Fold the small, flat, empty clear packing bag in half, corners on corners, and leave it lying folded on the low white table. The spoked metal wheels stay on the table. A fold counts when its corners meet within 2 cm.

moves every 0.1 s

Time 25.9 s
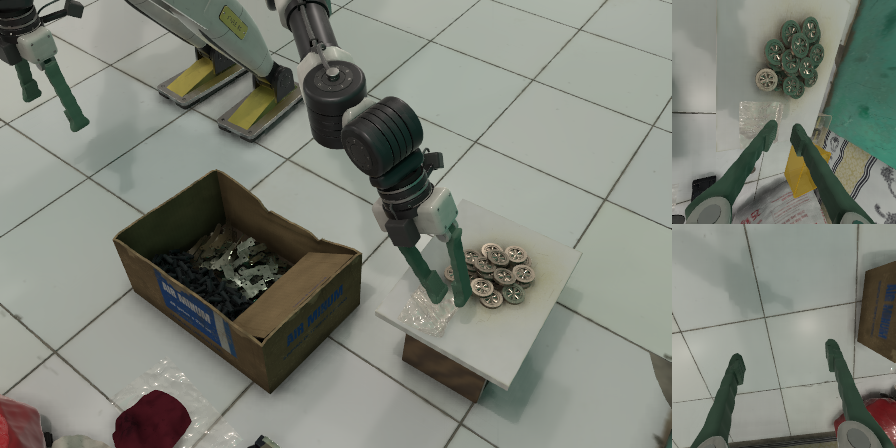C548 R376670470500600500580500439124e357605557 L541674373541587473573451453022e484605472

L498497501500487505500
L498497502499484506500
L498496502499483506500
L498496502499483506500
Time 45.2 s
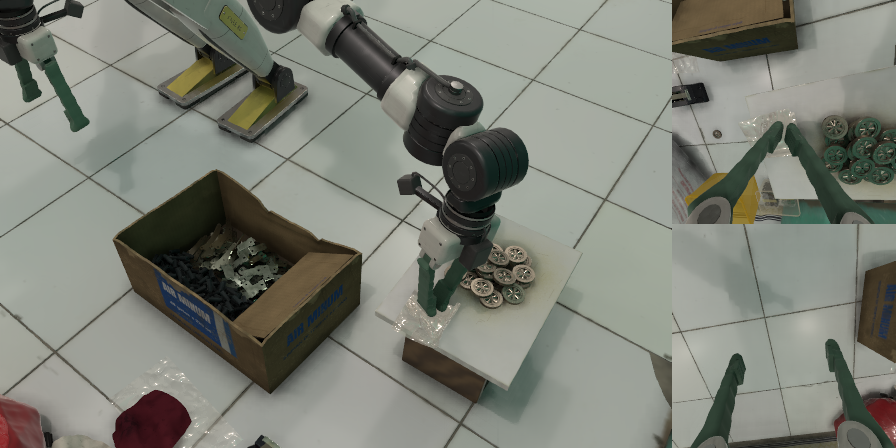C548 R376670470500600500580500439124e357605557 L535684376486599491582516554004e487599446

L493501496503500495500
L492500495503500495500
L493501497502500496500
L496502499
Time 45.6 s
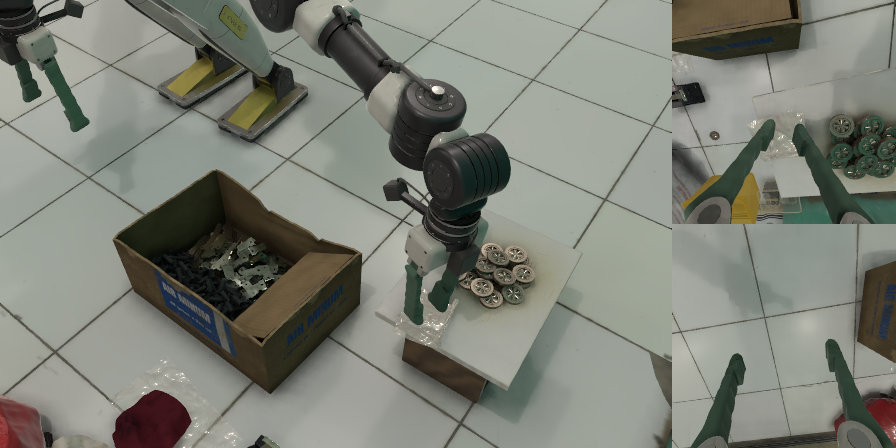C548 R376670470500600500580500439124e357605557 L532683374493600495583508555032e487600448

hold
L499503500
hold
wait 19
L496503499501500499526
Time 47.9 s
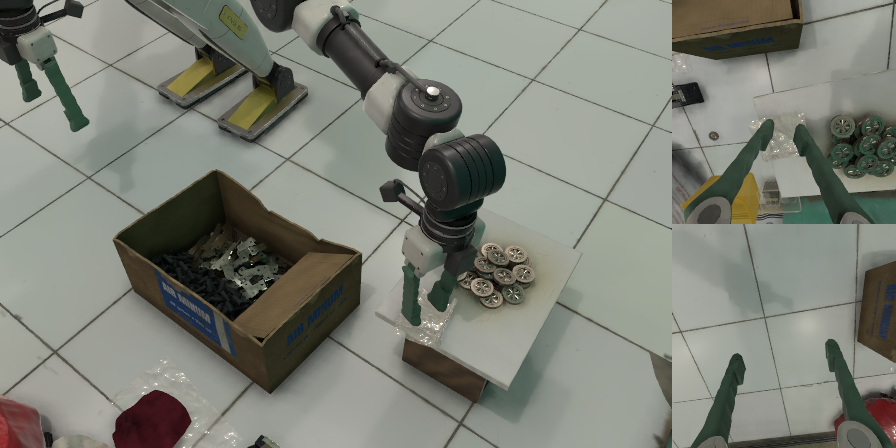C548 R376670470500600500580500439124e357605557 L532683374494600495583508555032e487600448

L493503497502500498500
L493502496502500498500
L494503497502500499500
L496503499
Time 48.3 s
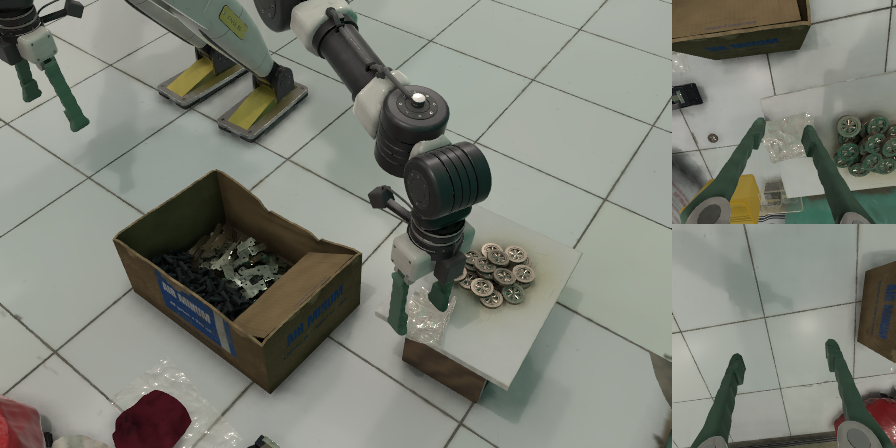C548 R376670470500600500580500439124e357605557 L529683372497600499583503555058e487599448

L498503500
hold
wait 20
L501504503
L502504505499500501500
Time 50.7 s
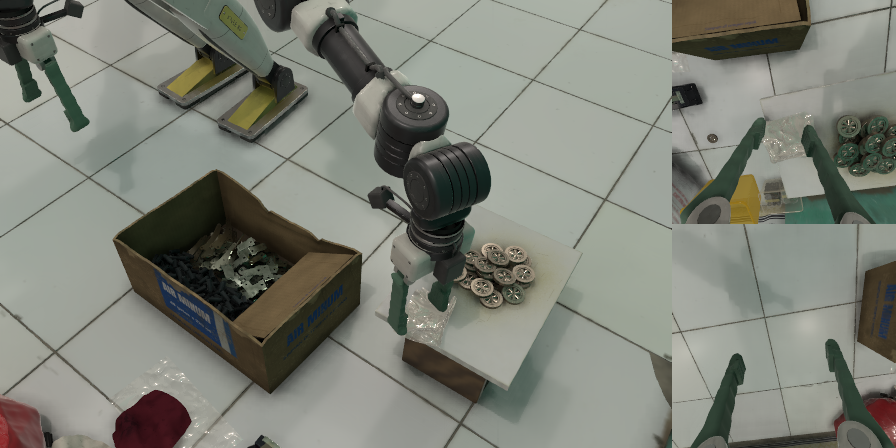C548 R376670470500600500580500439124e357605557 L530683372497600499583503555058e487599448

L504505508
L505505510
L505505510
L503504507
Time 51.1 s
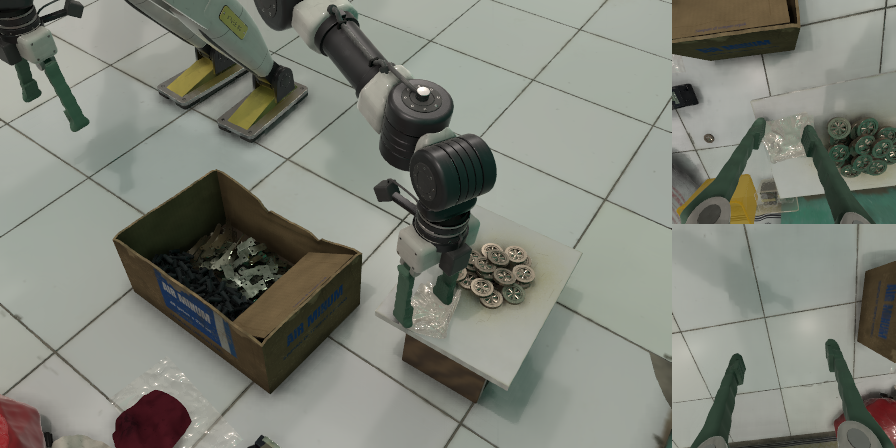C548 R376670470500600500580500439124e357605557 L532683375498600498583503555057e487600450

L501500504
L500495502
L500488501
L500482500
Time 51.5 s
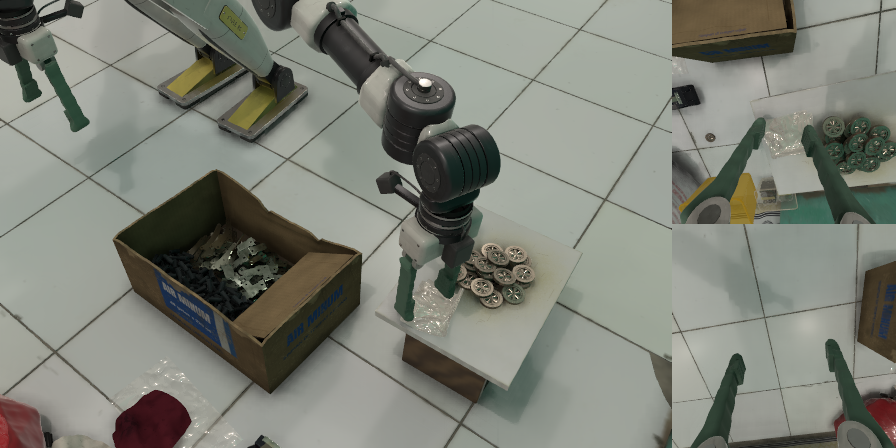C548 R376670470500600500580500439124e357605557 L532680376497600498583504555058e486601451

L499482500
L499484499
L500491500
hold
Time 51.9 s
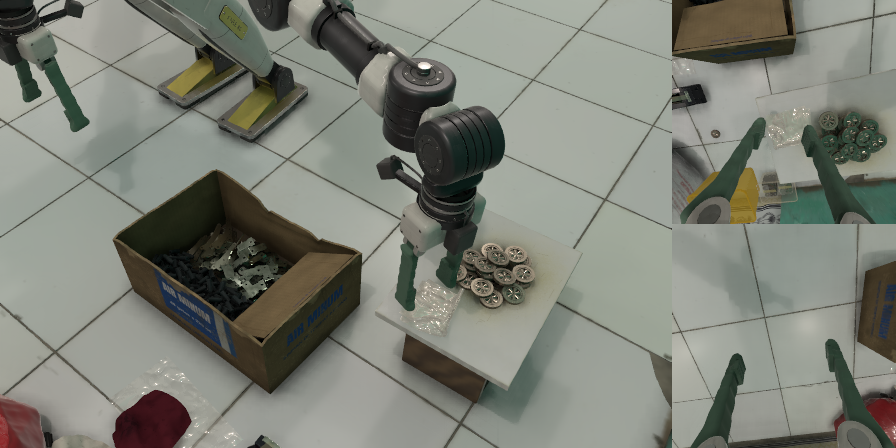C548 R376670470500600500580500439124e357605557 L532674376497600498583504555058e485601451

hold
hold
L500500500500505500462
L501500500500510500500
L502500500500514499500
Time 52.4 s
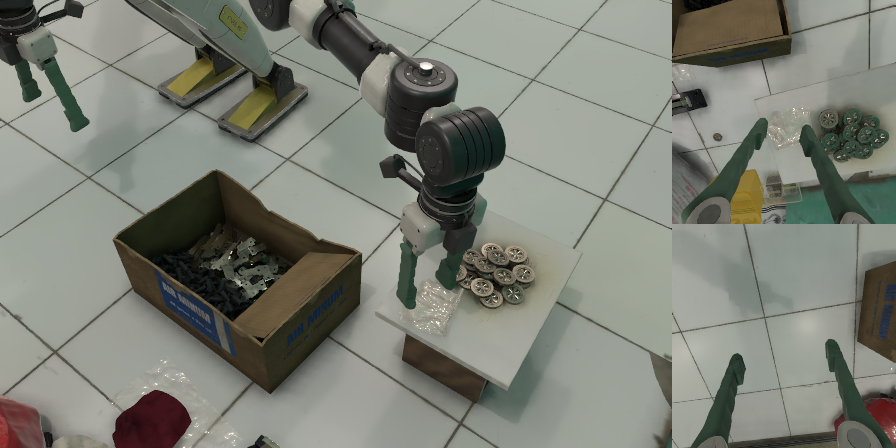C548 R376670470500600500580500439124e357605557 L532674376496600498587504549045e486601451

L502500500500516498500
L501501500499518498500
L502501500499518499500
L502501501500518499500
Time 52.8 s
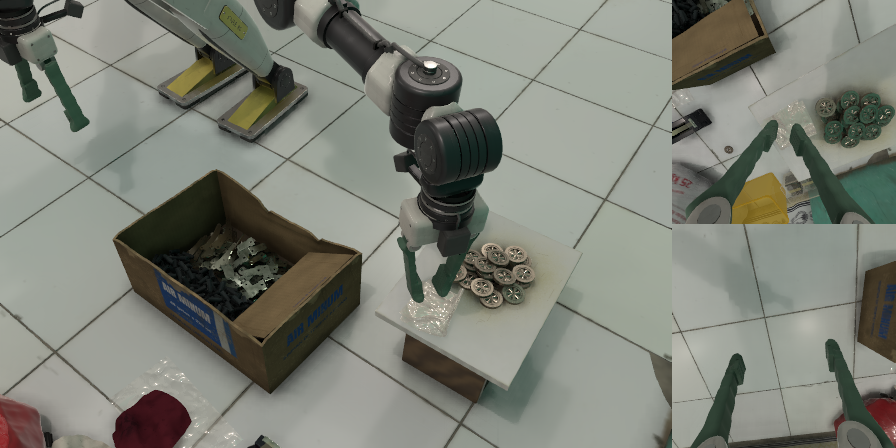C548 R376670470500600500580500439124e357605557 L533675376499600498597502525020e487601452

L502500501500518499500
L502500501500518498500
L502500500500517498500
L502501500500517499500
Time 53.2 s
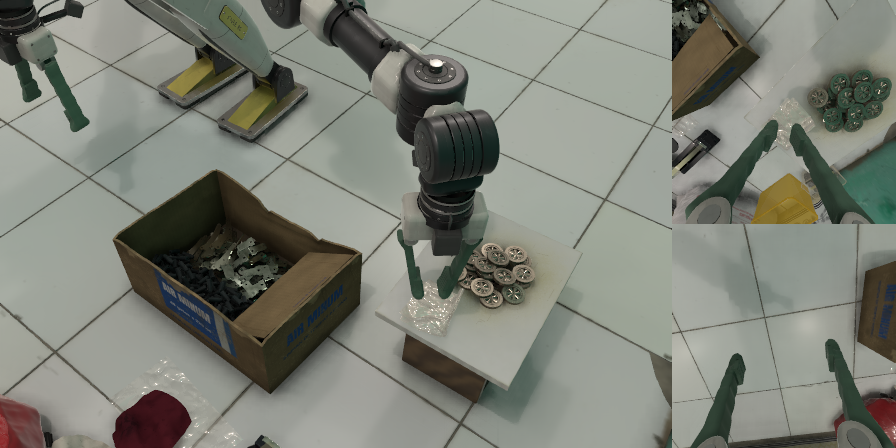C548 R376670470500600500580500439124e357605557 L534675376501600499600499499020e489601453

L502501500500518499500
L502500500500518499500
L501500500500518498500
L501501500500518498500
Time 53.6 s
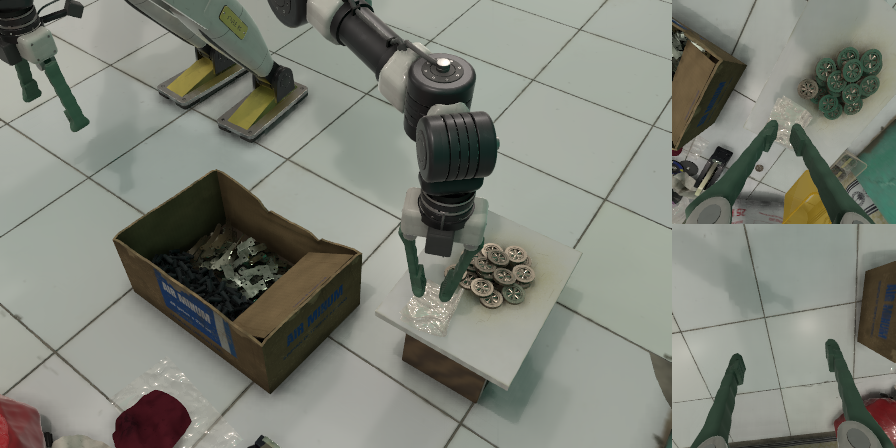C548 R376670470500600500580500439124e357605557 L534675376503600498596497472020e491600454

L502501501499517499500
L502500500499516499500
L501500500500514499500
L501500500500511499500
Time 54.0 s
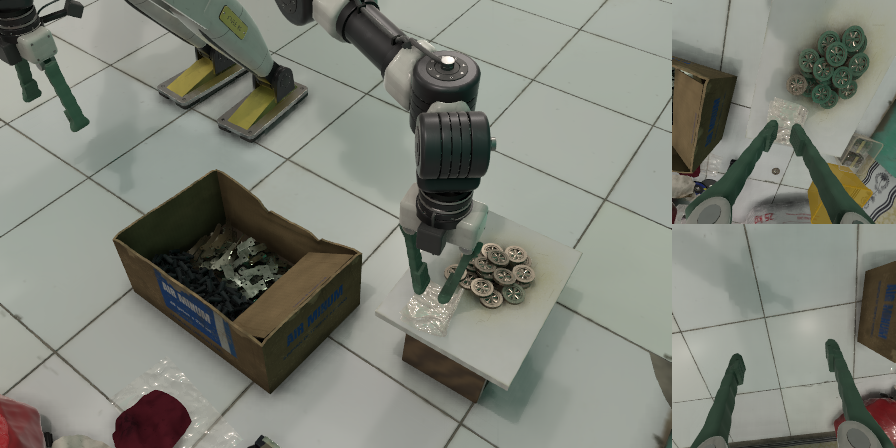C548 R376670470500600500580500439124e357605557 L535675376504600497586495450020e493600455

L501501500500508500500
L501506500500504500500
L501512500
L500515500500500500500
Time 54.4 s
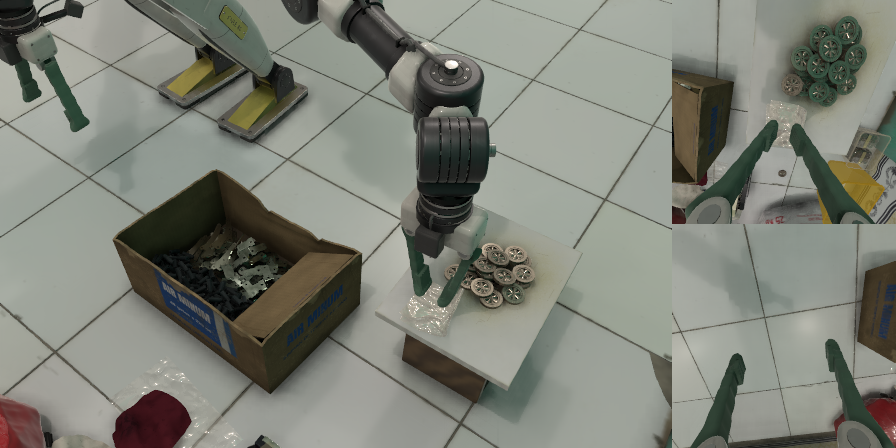C548 R376670470500600500580500439124e357605557 L535678377504600497582495443020e496600455

L499515500
L500514500
L500512500
hold
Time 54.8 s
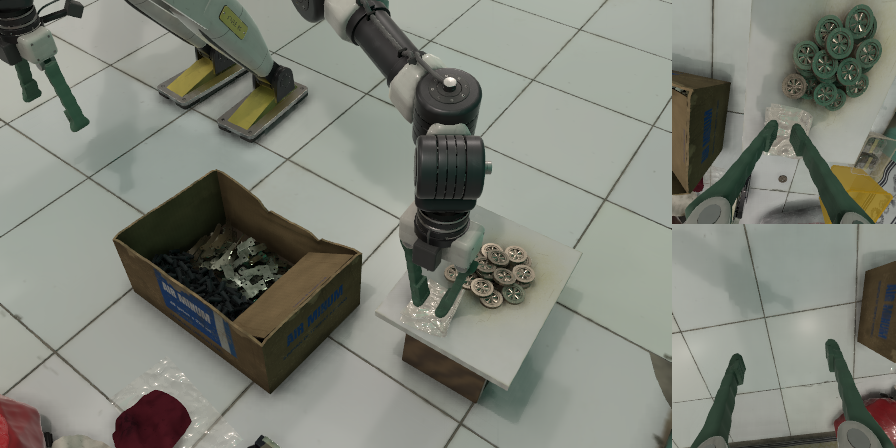C548 R376670470500600500580500439124e357605557 L535684376504600497582495443020e498599455

hold
hold
hold
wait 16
L503502498501500500540
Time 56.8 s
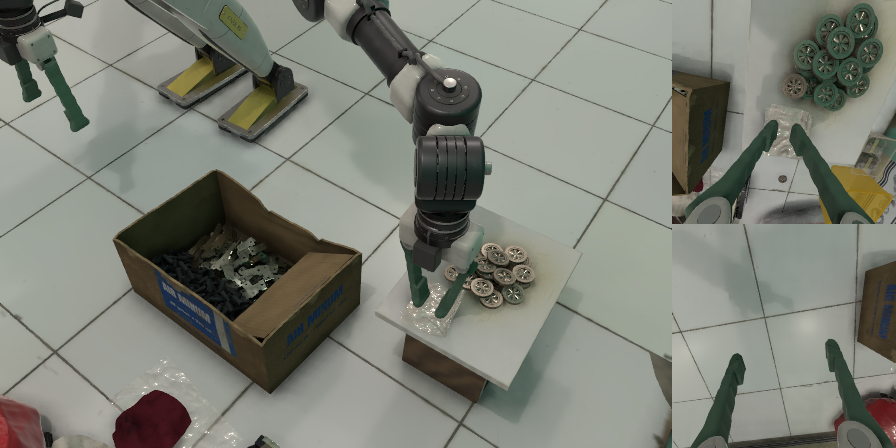C548 R376670470500600500580500439124e357605557 L535684376504600497582495443020e498599455

L506502496501500501540
L507502495501500501540
L507501496501500501540
L507502496501500501540
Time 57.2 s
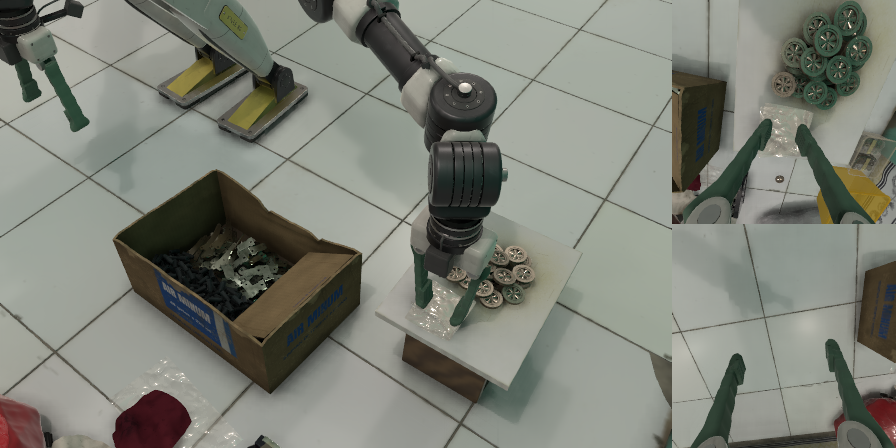C548 R376670470500600500580500439124e357605557 L539683374503600498582497443044e501597451

L506503496
L504503498
hold
hold
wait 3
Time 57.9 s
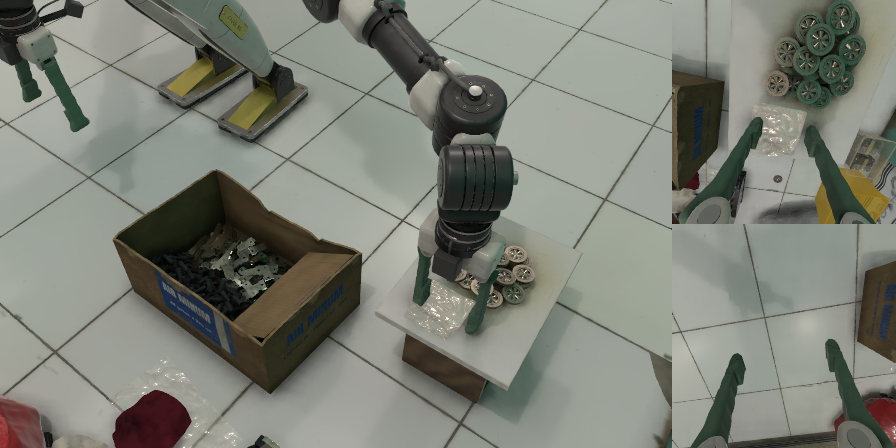C548 R376670470500600500580500439124e357605557 L540683373502600499582498443066e502596449

L499497500
L499489500
L500476500
L500466500
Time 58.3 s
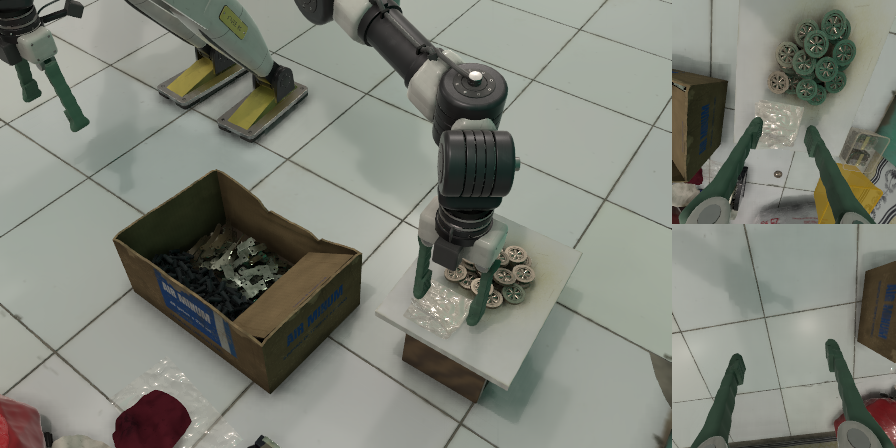C548 R376670470500600500580500439124e357605557 L540676373502600498582497443066e500597449

L498459501
L496455502
L495456504
L494462505
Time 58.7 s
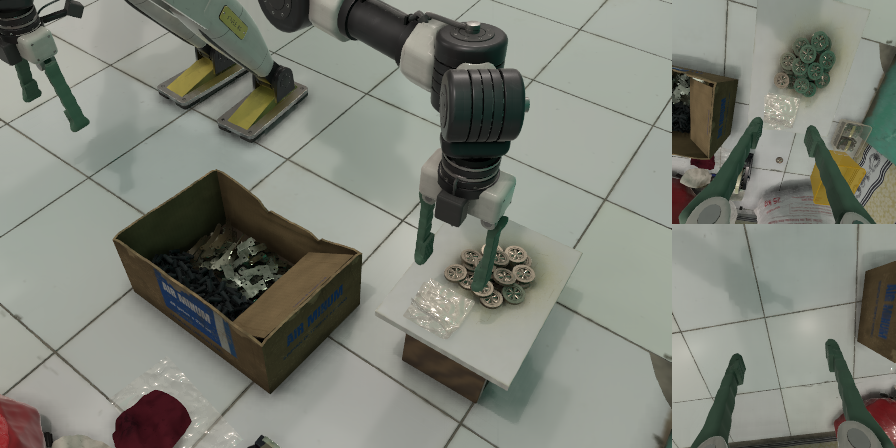C548 R376670470500600500580500439124e357605557 L538658374502600497582497443066e490598446

L494473504
L496484503
L498493502
hold
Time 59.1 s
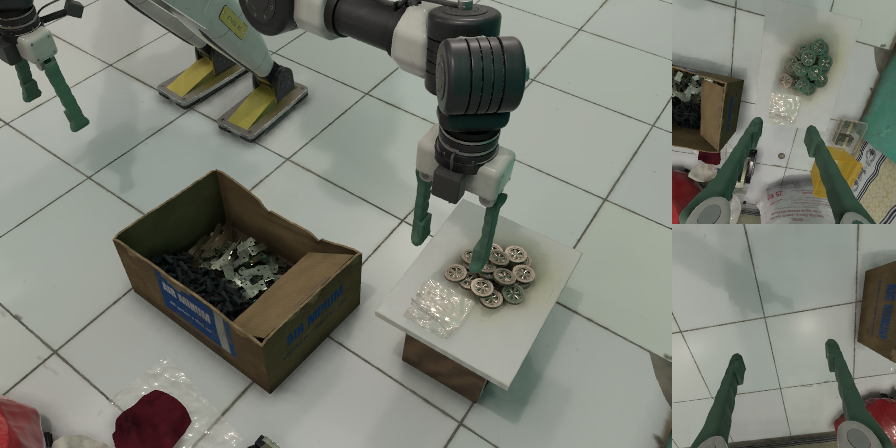C548 R376670470500600500580500439124e357605557 L537652376502600498582497443066e485598443

hold
hold
L500502500500496501460
L500505501500491502460
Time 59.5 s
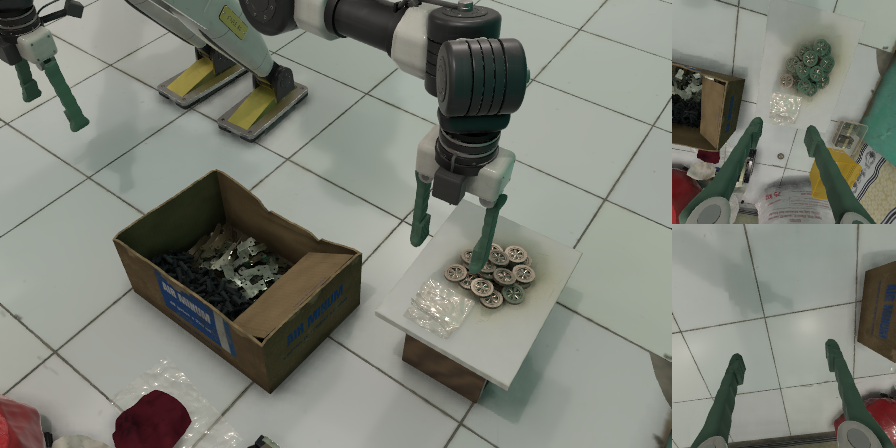C548 R376670470500600500580500439124e357605557 L537652376501600499585498447064e485598443

L499507502500486502460
L499509502500484502460
L499510502500483502461
L499510502499482502500
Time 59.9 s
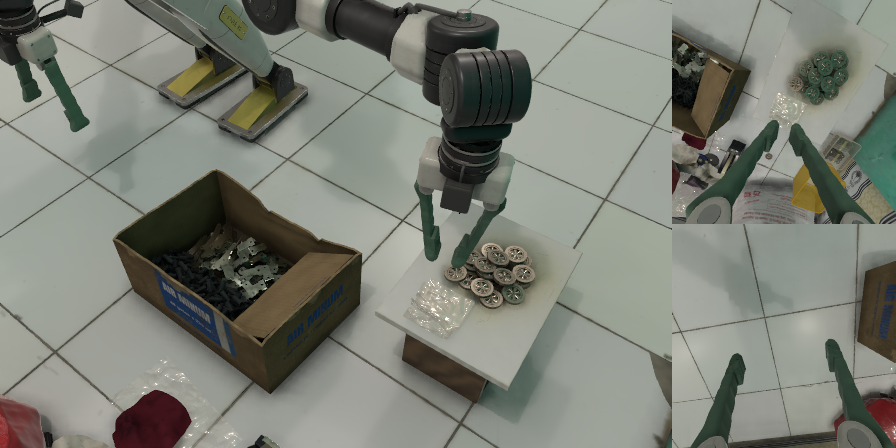C548 R376670470500600500580500439124e357605557 L537656376498600499595501469010e485599445

L498510503499482502500
L499510503500482502500
L499510502500483503500
L499509502500483503500
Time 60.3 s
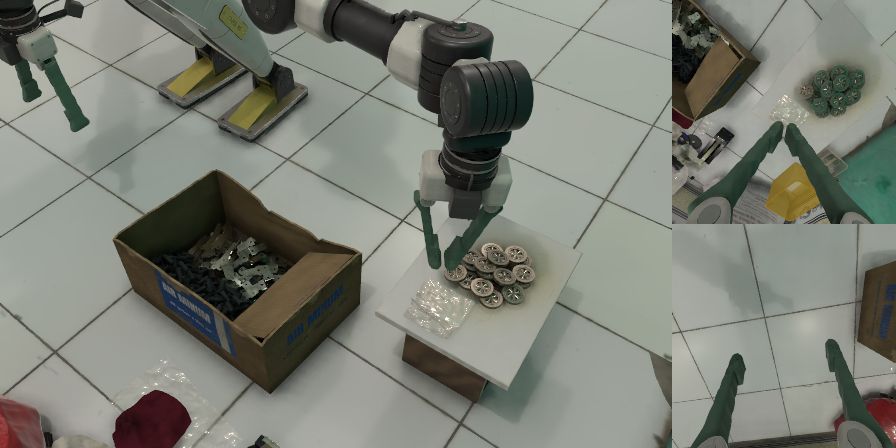C548 R376670470500600500580500439124e357605557 L536661378495600497600505495004e485600447

L499509502499482502500
L499510501499482502500
L499510501500482502500
L499510501500483502500
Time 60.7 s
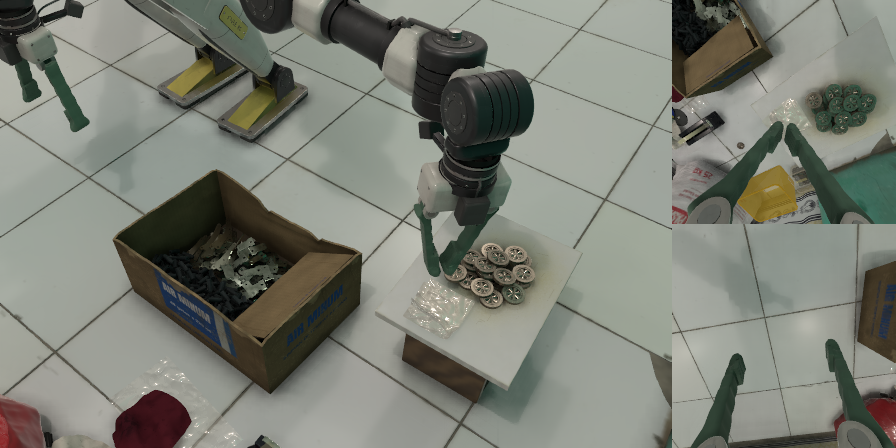C548 R376670470500600500580500439124e357605557 L536665378493600495597508522004e484600448

L499510501500483502500
L499510502500482502500
L500510501499482502500
L500510501499482502500
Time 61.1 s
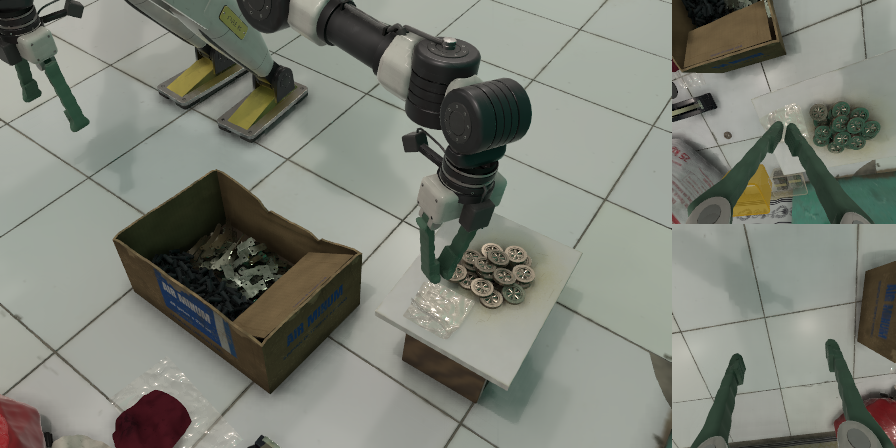C548 R376670470500600500580500439124e357605557 L535669379491599492588512547004e483601450

L499509500500483502500
L499509500500483503500
L500509500500484502500
L500509501500485502500
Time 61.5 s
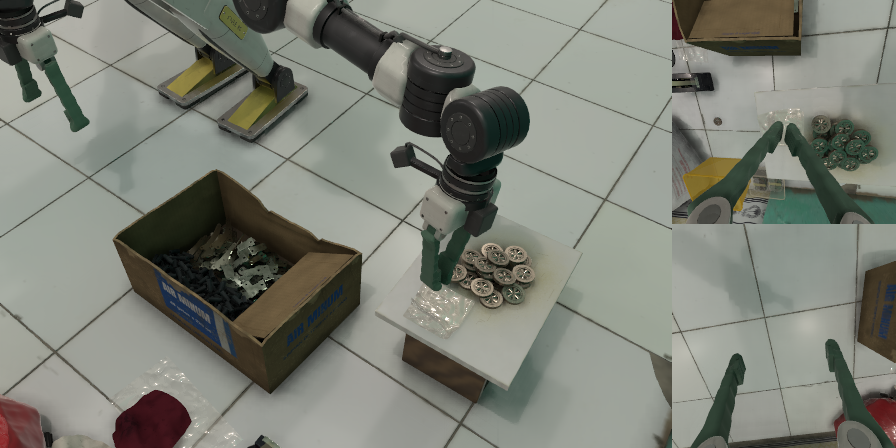C548 R376670470500600500580500439124e357605557 L535673379489599490573515567004e481601450

L500507501500489501500
L500505500499492501500
L500509500500496500500
L500514500
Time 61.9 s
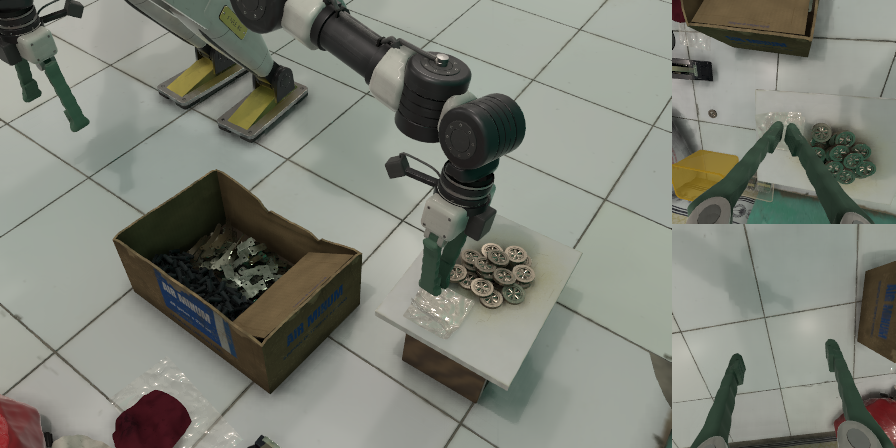C548 R376670470500600500580500439124e357605557 L535677379489599489566516574004e480601450

L500517500
L500516500
L500514500
L500511500
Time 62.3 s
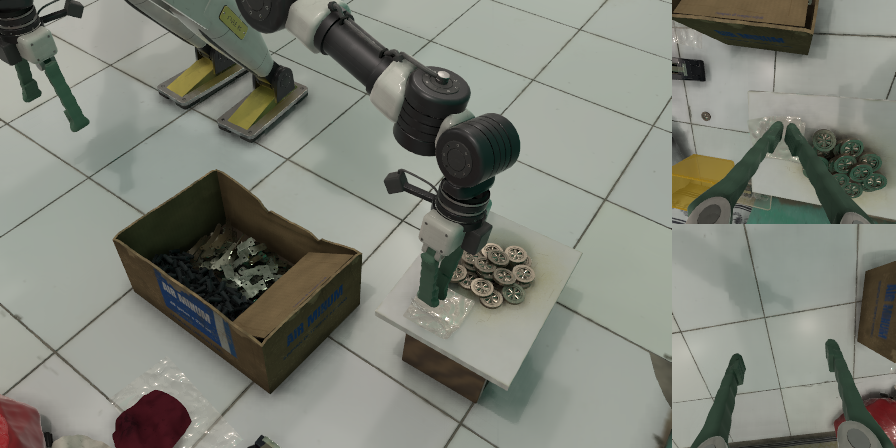C548 R376670470500600500580500439124e357605557 L535684379489599489566516574004e482601450

L500506500
hold
L500502500
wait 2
L497501497503499498540
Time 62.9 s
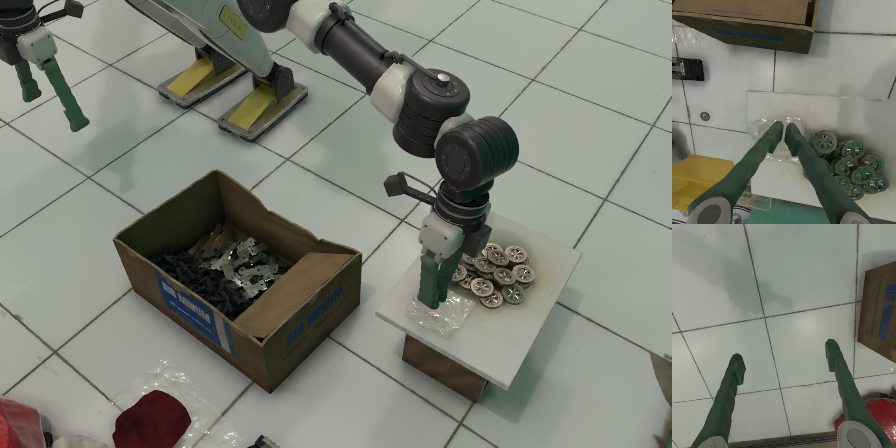C548 R376670470500600500580500439124e357605557 L535684379490599489566515574004e483601450

L494501494505499495540
L494500493505500494540
L494500494504500496540
L494501494503500498534
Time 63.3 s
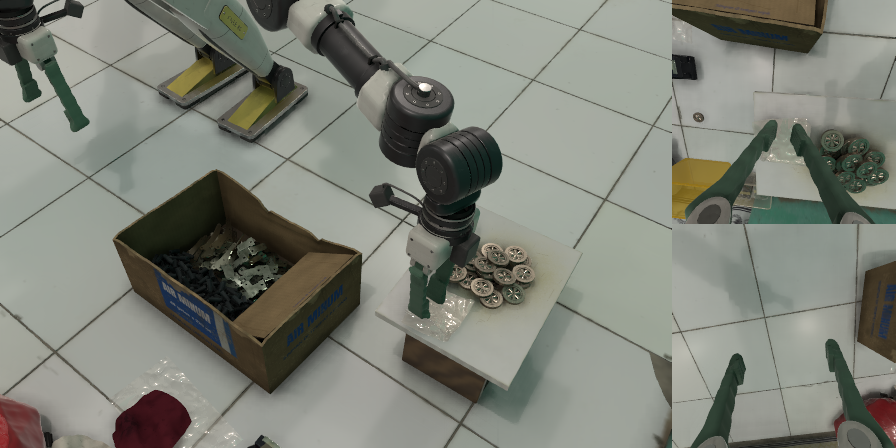C548 R376670470500600500580500439124e357605557 L533683376497600495566506575029e485601451

L494502496502500499500
L496503498501500499500
hold
hold
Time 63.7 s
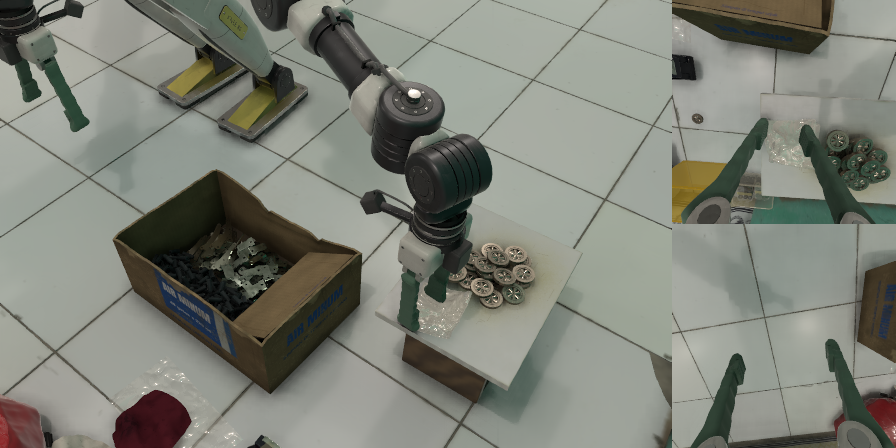C548 R376670470500600500580500439124e357605557 L531683374499600498566502575050e486600450

L500503501500500501500
hold
hold
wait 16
L500497500
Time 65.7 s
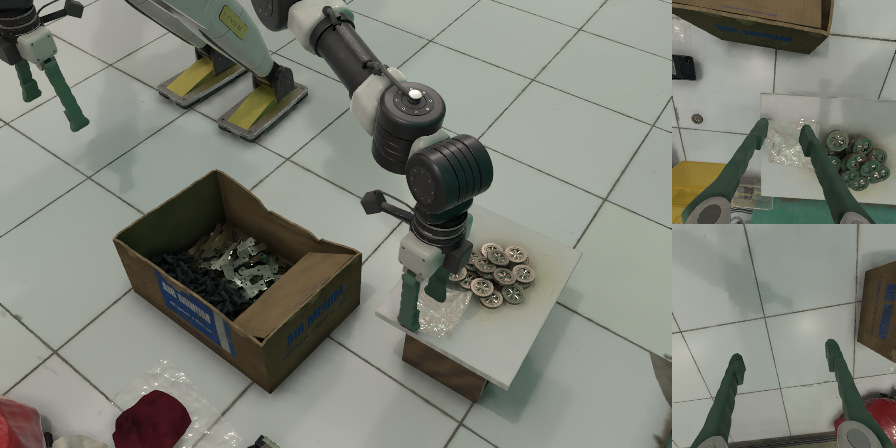C548 R376670470500600500580500439124e357605557 L531683374499600498566502575050e486600450

L500489500
L500476500
L500466501
L497462502
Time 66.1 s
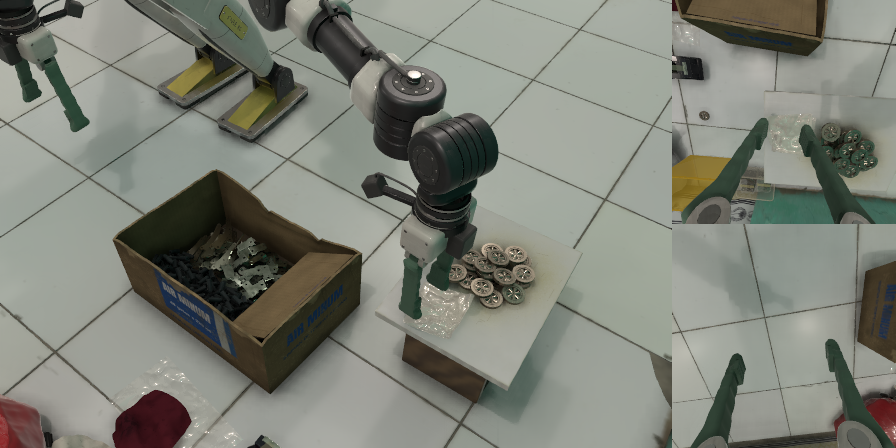C548 R376670470500600500580500439124e357605557 L531674375498600497566503575050e485601451

L494461504
L491462506
L490465508
L491475507
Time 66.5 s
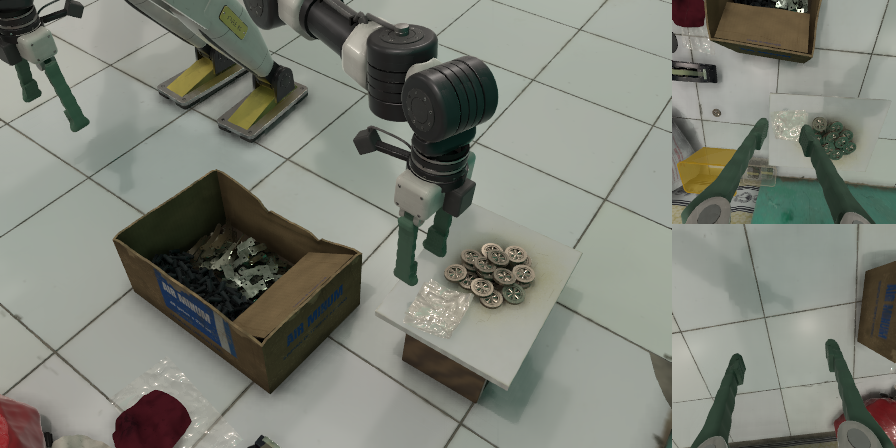C548 R376670470500600500580500439124e357605557 L529660377499600497566503575050e482602454

L494485504e495501499
L497494502
L499498500
hold
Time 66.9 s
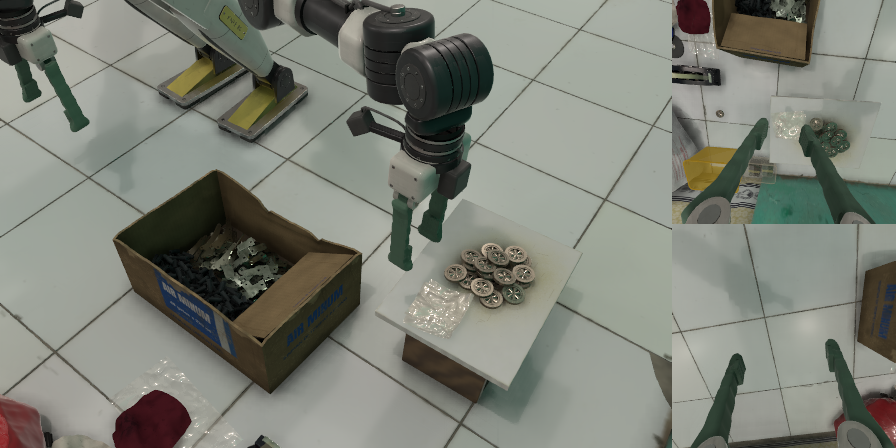C548 R376670470500600500580500439124e357606557 L527654378498600497566503575050e481603455

hold
hold
hold
hold
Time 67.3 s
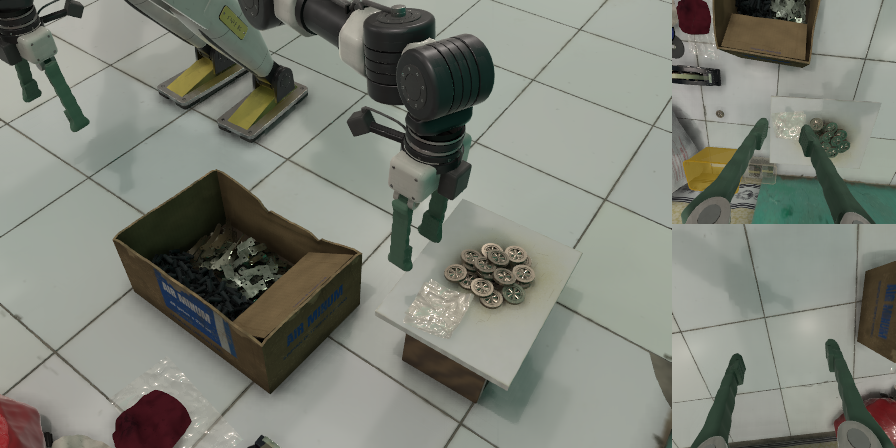C548 R376670470500600500580500439124e357606557 L526654378498600498566503575050e481602454

hold
hold
hold
hold
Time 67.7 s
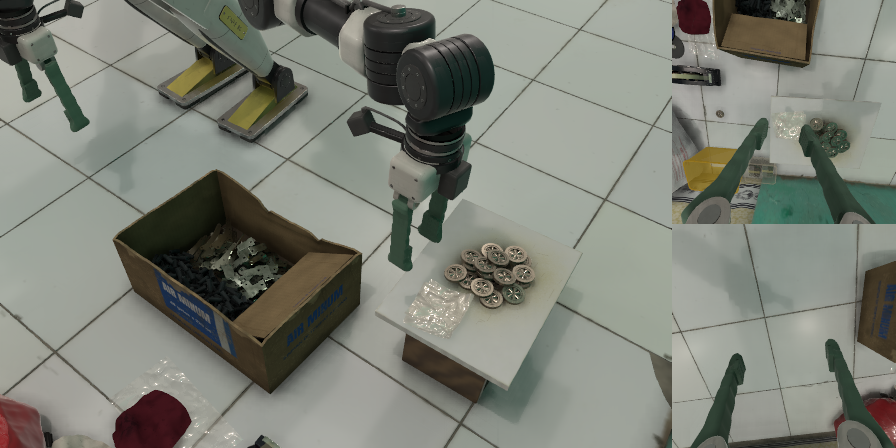C548 R376670470500600500580500439124e357606557 L526654378498600498566503575050e481602454

done
